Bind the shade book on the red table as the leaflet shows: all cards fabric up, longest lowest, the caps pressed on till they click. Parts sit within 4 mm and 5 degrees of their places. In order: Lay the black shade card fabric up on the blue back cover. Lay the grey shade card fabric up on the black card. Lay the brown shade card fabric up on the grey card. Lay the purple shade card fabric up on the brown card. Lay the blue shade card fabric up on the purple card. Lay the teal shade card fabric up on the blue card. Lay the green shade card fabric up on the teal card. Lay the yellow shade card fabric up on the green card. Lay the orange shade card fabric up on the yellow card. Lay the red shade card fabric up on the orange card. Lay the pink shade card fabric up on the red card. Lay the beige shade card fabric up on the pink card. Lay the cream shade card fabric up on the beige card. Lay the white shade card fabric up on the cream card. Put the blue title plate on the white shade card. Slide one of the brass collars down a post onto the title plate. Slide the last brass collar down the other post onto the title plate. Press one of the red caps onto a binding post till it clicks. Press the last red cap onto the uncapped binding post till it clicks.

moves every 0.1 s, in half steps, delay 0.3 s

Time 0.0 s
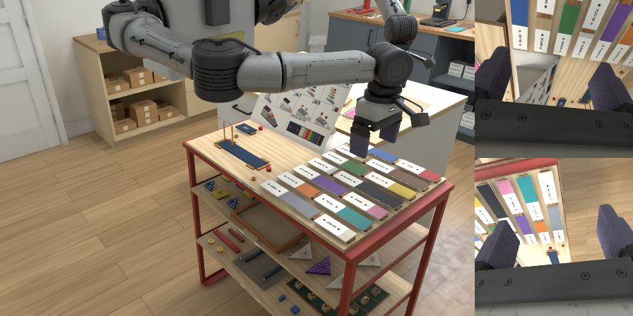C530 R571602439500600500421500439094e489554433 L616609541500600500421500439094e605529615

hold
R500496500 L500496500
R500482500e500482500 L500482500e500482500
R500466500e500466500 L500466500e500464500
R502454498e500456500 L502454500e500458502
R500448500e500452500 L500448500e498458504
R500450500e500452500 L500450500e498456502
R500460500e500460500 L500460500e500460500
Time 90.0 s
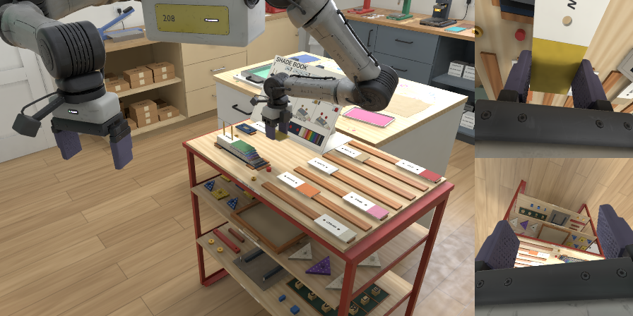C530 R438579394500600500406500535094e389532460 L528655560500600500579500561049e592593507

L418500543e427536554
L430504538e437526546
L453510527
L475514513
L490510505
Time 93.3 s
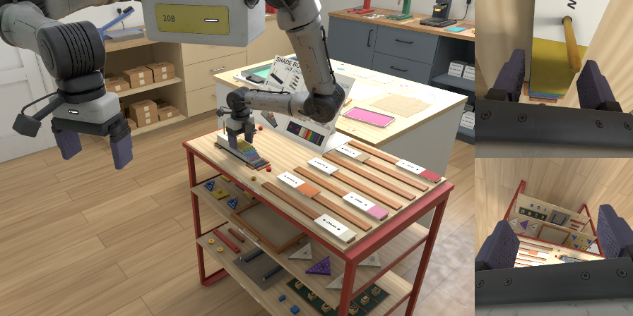C530 R438579394500600500406500535094e389532460 L499673575500600500579500561067e562610526

L519470479
L534468460
L549478439e551484445
L556492427e556478433
L560502422e558470433
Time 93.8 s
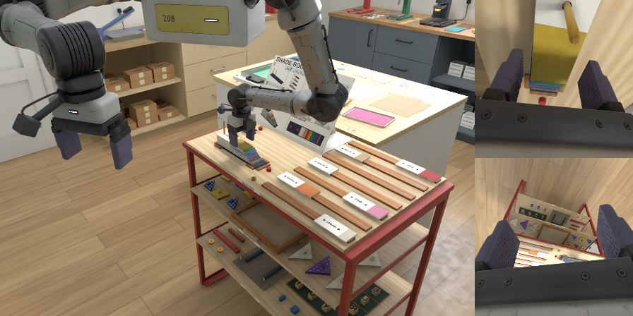C530 R438579395500600500406500535094e389532460 L502667572500600500579500561067e568608522

L562504424e558464435
L564504424e558458435
L564504422e556454437
L562504422e553448439
L562504424e549444441
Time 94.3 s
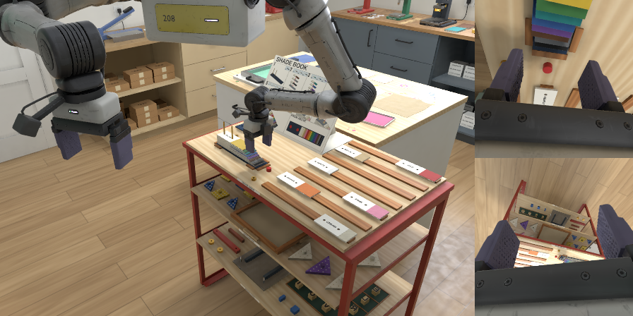C530 R438579394500600500406500535094e389532460 L518666552500600500579500561067e584600504

L562506424e547440445
L562506424e543440449
L556508431e536446458
L547512441e526454466
L532516462
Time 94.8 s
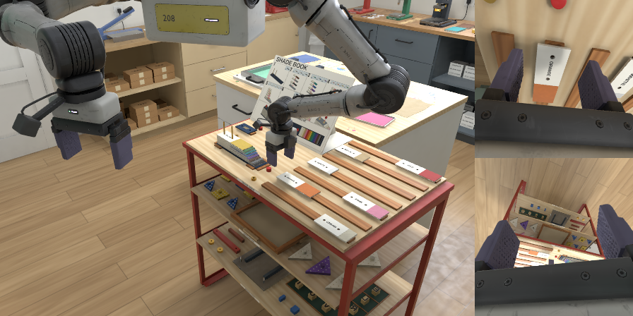C530 R438579394500600500406500535094e389532460 L534667533500600500579500561067e595587491

L517518481
L506510494
L502502498
hold
hold
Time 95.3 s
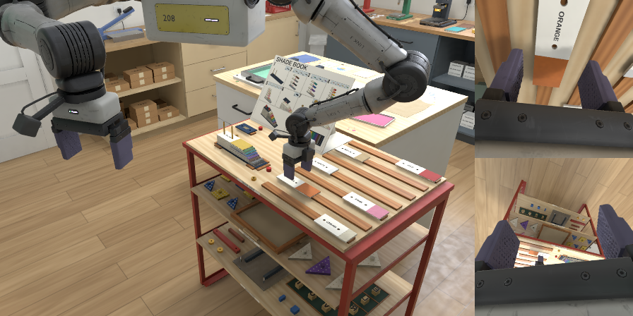C530 R438579394500600500406500535094e389532460 L544671519500600500579500561067e601578483

L500510502
L500522502
L498534502
L498540502500500502500
L498534500
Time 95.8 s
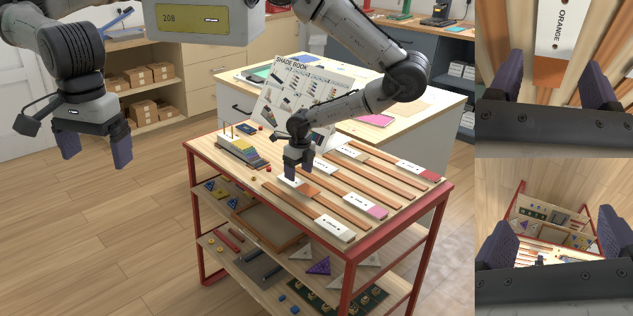C530 R438579394500600500406500535094e389532460 L545672519500600500579500561067e600579483

L500524500
L500512498
L500504500
hold
L500500500500500500460
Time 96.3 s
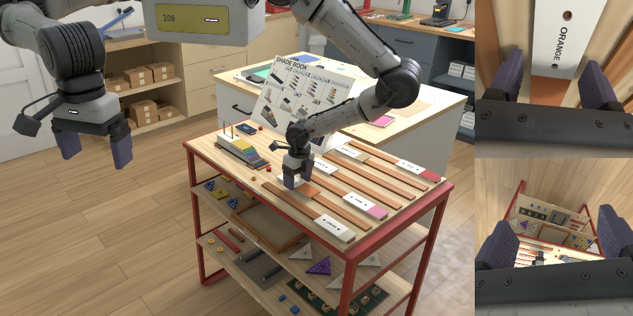C530 R438579394500600500406500535094e389532460 L544680519500600500580501561067e598583485

L500500500500500500460
L500500500500500500460
hold
L500500500500500500460
L500500500500500500460
L500498500500500500490
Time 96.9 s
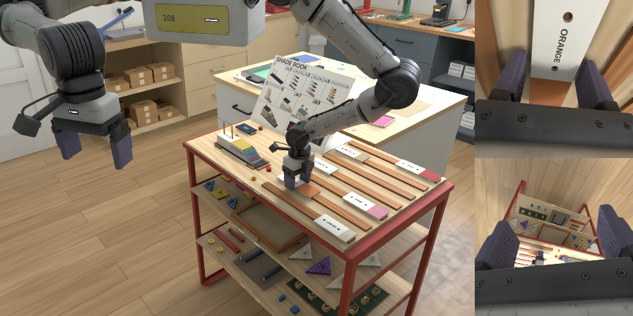C530 R438579394500600500406500535094e389532460 L544681519499600500579501561051e597583485

L498488502500500500490
L496474506500500500490
L485458521
L470450538
L453452557
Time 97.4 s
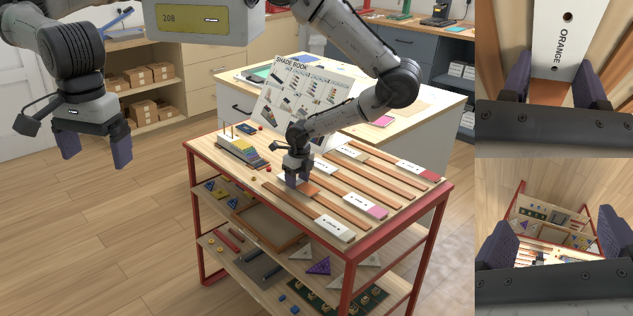C530 R438579394500600500406500535094e389532460 L544678520499600500579501561050e598582485

L444458569e474542534
L438464576
L436466578
L438468580
L436468578
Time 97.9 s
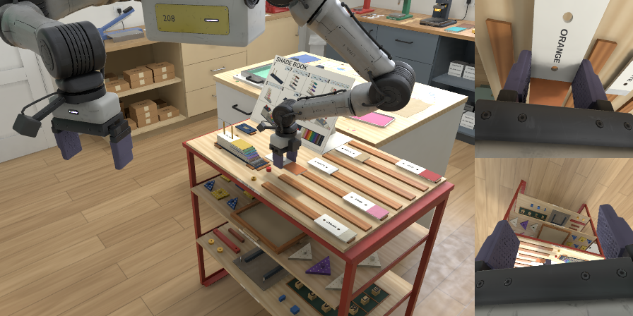C530 R438579394500600500406500535094e389532460 L531666535499600500579501561050e594589492

L436470578
L436472580
L436476580e438540570
L434478580e434534570
L434482578e432526574
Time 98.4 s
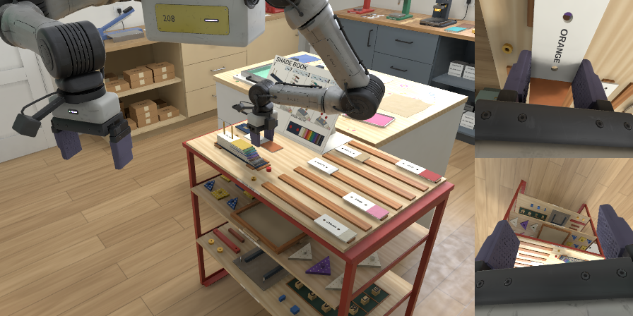C530 R438579394500600500406500535094e389532460 L514657557500600500580501561050e581602511

L436488580e432520574
L440498574
L448508563
L466514542
L483516523
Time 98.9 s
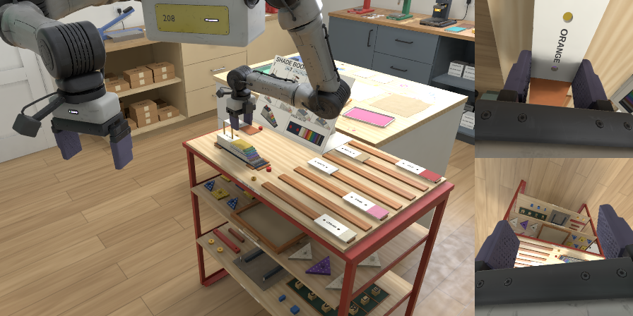C530 R438579395500600500406500535094e389532460 L498653577500600499579501561050e566608527

L494512508
hold
hold
hold
L502502498
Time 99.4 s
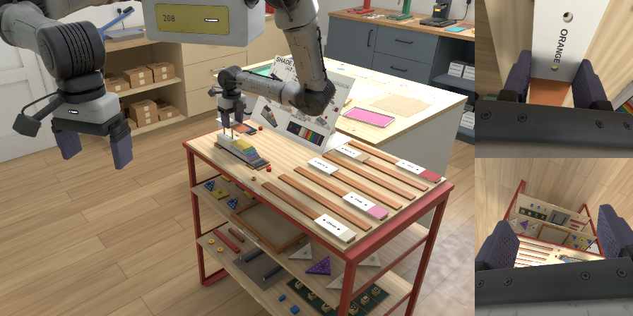C530 R438579394500600500406500535094e389532460 L491657586499600500579501561050e557610536

L502506498
L502510498
L500510500
L500512500
L500516500
L500530500
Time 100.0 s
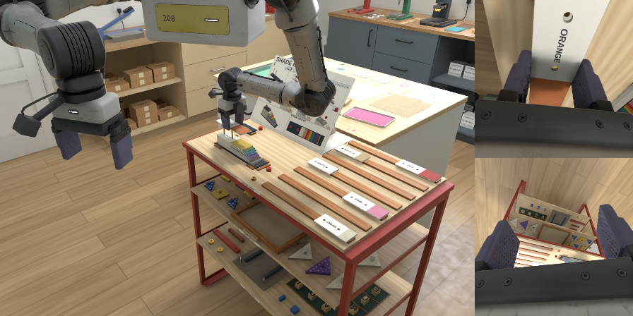C530 R438579394500600500406500535094e389532460 L492658585499600500579501561050e557610536

L500542500
L500546500
L500542500
L500528500
L500514500
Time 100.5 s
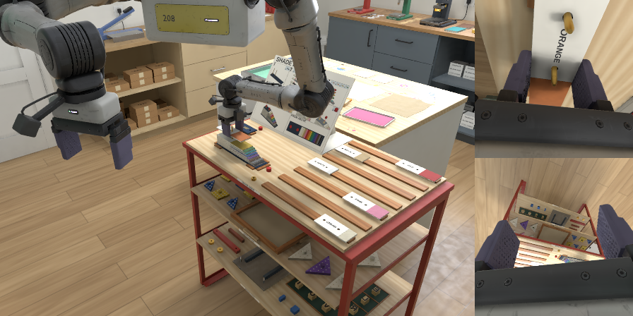C530 R438579394500600500406500535094e389532460 L492666585500600500580501561050e556610535

hold
hold
L500500500500500500518
hold
hold
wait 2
